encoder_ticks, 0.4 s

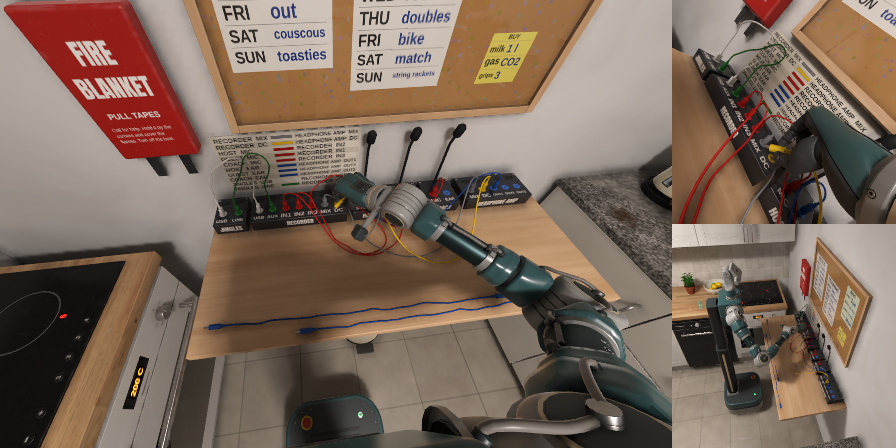R joints 35 47 -46 110 37 -37 13, 591 -80 1035, 44 18 -88, 67 58 46, 1, tips 15 35 125, 16 57 126, 7 45 63, -10 42 56, -22 42 51. Torso joints 813. Base. Head -7 52. Camera 128 -13 1528, 62 -7 -78, -12 -99 0
2448,2583,1520,3300,2469,1632,2199,1,15,35,125,16,57,126,7,45,63,-10,42,56,-22,42,51,813,0,0,2048,1969,2635

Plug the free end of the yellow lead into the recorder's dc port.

2550,2594,1413,3257,2540,1659,1998,0,16,48,121,18,44,121,6,44,64,-10,42,56,-22,42,51,813,0,0,2048,1970,2635
